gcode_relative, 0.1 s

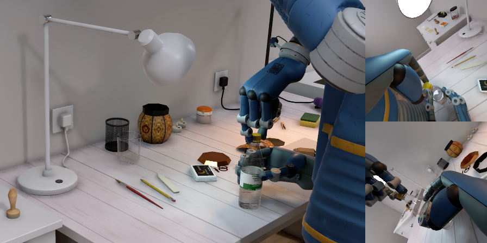R 439 -72 858, 10 100 1, 100 -10 0, 54, tips 27 35 198, 37 114 199, 7 115 200, -21 113 194. L 440 -60 972, 0 1 -100, -10 -100 -1, 10, tips 28 -50 198, 29 -100 200, 11 -72 101, -19 -69 90. Camera -443 1266 1528, 62 -71 -32, -74 -67 6

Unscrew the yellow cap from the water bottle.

T1 G91 G1 X0.2 Y0.4 Z0.0 A0.0 B0.0 C0.0 S38.6
T2 G91 G1 X0.2 Y0.5 Z0.0 A0.0 B0.0 C0.0 S0.0
T2 M100 (thumb) -1.1 9.2 2.1
T2 M100 (index) -1.0 -9.0 2.0
